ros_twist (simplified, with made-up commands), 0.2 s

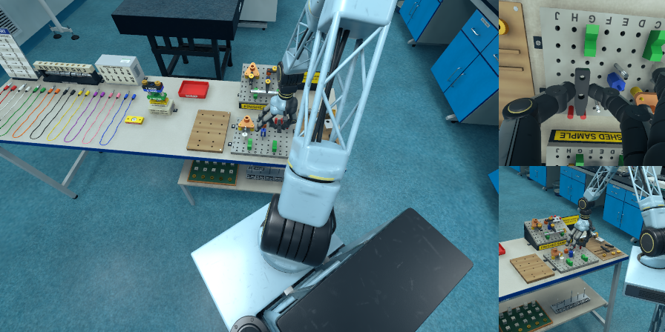R 504 -341 110, 1 1 -100, 62 79 2, 14, tips 0 -20 175, 30 102 173, 0 17 178, -30 98 175. Camera -2 165 876, 44 -29 -85, -55 -83 0

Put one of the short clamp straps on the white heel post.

twist: {linear: {x: 0.175, y: 0.198, z: 0.000}, angular: {x: -0.01, y: 0.01, z: -0.03}}
gripper: {position: 0.000}
thumb: {thumb_x: 0.000, thumb_y: 0.000, thumb_z: 0.000}
index: {index_x: 0.000, index_y: -0.010, index_z: 0.004}
middle: {middle_x: 0.000, middle_y: 0.000, middle_z: 0.000}
ring: {ring_x: 0.000, ring_y: -0.006, ring_z: 0.004}
